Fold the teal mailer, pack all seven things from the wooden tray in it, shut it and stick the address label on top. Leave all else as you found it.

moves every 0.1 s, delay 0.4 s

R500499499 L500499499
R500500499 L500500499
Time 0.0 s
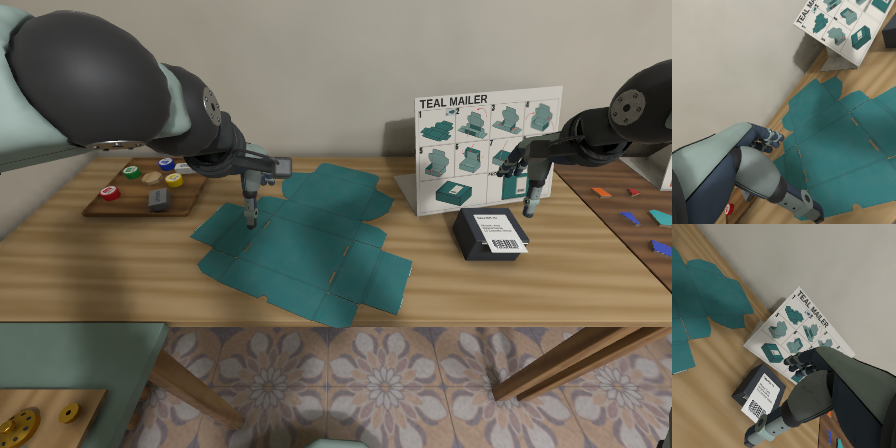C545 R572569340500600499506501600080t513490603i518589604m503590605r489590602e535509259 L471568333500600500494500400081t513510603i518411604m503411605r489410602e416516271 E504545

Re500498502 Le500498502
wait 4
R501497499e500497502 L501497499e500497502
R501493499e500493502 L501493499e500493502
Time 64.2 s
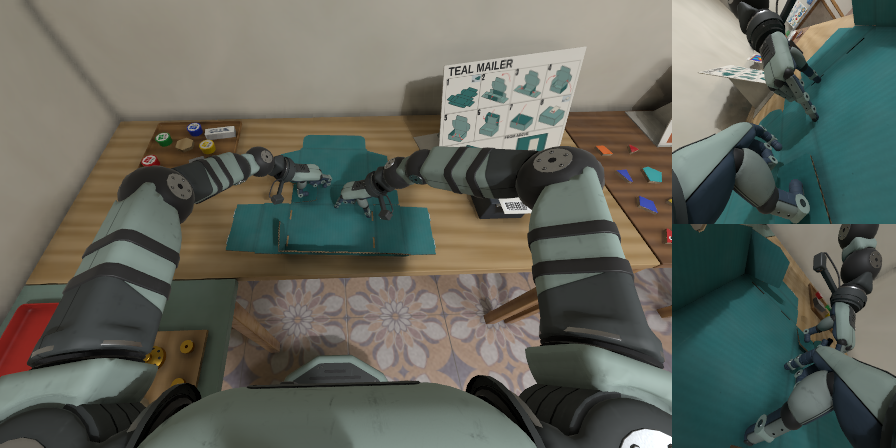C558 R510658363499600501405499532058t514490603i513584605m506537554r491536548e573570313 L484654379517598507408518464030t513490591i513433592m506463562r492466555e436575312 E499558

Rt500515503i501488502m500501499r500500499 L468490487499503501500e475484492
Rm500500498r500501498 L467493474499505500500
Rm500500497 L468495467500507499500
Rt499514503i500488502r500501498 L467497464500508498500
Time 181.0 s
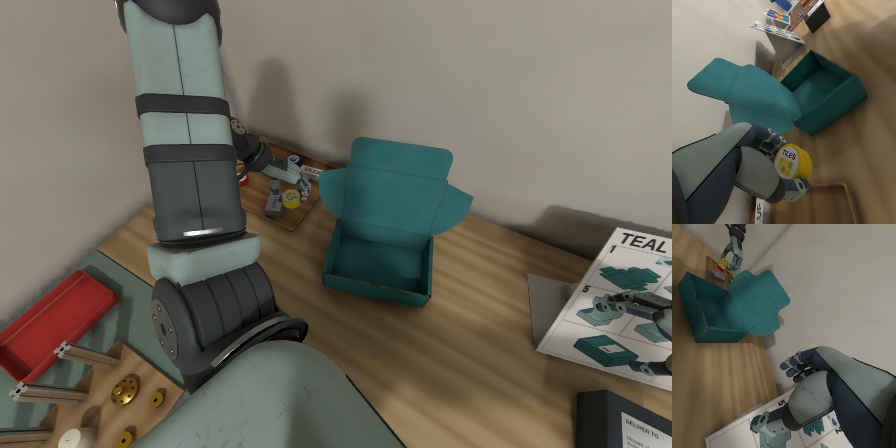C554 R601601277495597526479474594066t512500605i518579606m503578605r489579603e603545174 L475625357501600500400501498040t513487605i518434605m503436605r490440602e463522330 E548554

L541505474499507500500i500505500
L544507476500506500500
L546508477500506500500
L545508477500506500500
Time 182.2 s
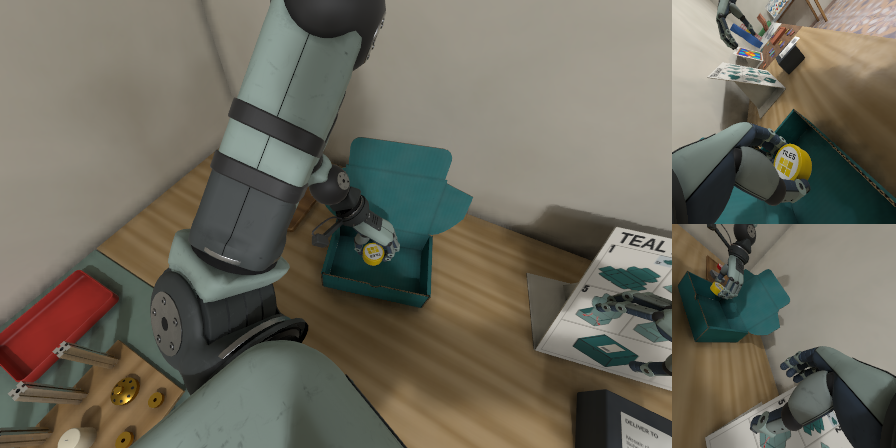C554 R600602277495597526479474594066t512500605i518579606m503578605r489579603e602545174 L521631327500600500403500523040t513487604i518435605m504436605r490441602e498521320 E548554

Lt501496500i499503500
L499499501i500503500m500501500
Li500504500
Lt500495499
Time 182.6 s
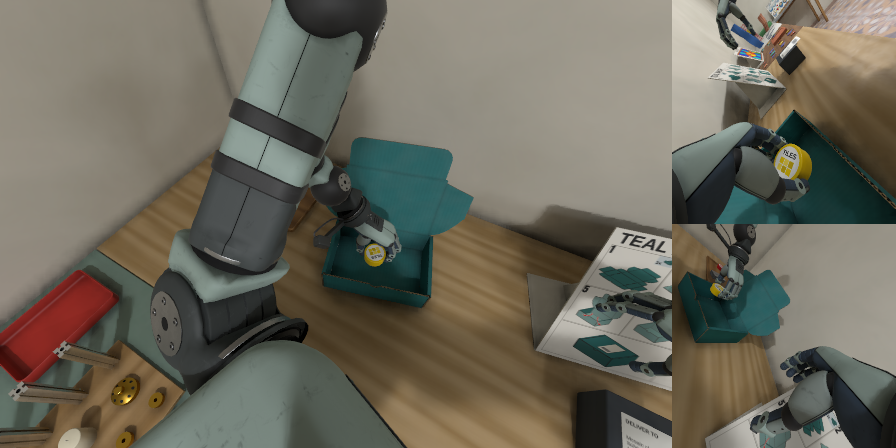C554 R600601277495597526479474594066t512500605i518579606m503578605r489579603e603545173 L521631327501600500403501522039t513487605i518435605m504436605r490441602e498521320 E548554

Li500503499
hold
L499511500i500504500
L499533501500501500500t500493499i500506499m500502499
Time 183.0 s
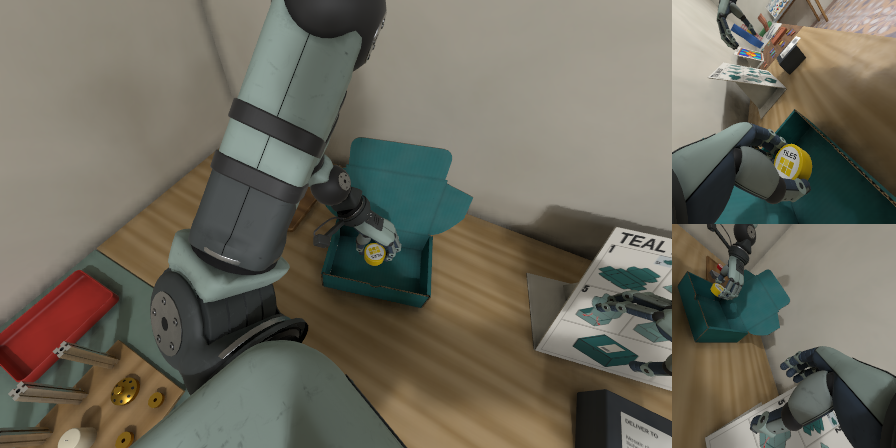C554 R600602277495597526479474594066t512500605i518579606m503578605r489579603e603545173 L521631327501600500403501522040t513487605i518435606m504436605r490441602e498521320 E548554

L499548502t500492499
L499551502
L498543501t501492499i499505500m500502500
L498529500t501491499i499506500
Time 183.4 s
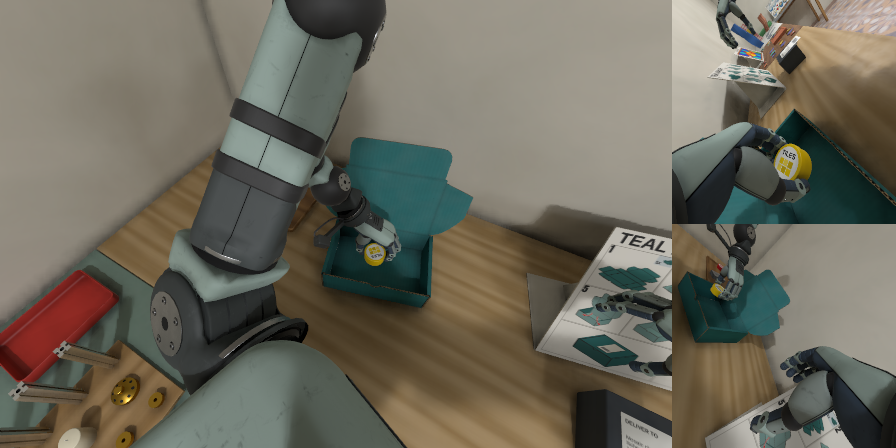C554 R600601277495596526479474594066t512500605i518579606m503578605r489579603e603545174 L521638328501600500403501523040t513487604i518435605m504436605r490441602e500527326 E548554

L499515499t500496500i500503500m500501500
L499505498t500501500i501500500m500500499
Lm500499500r500499500
Lt500501500i500499500m500499500
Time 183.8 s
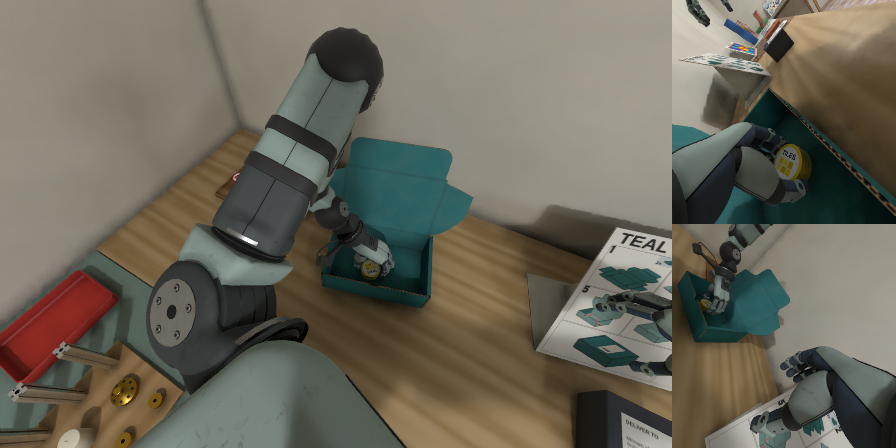C554 R600602277495597526479474594066t512500605i518579606m503578605r489579603e603545173 L520656328501600500403501524039t513487604i517435606m504436605r490441602e502545335 E548554

Lm500499500r500498500
Lt500501500i500498500m500498500r500498500
Lt500505500i500495500m500495500r500494500
Li500494500m500494501r500490500
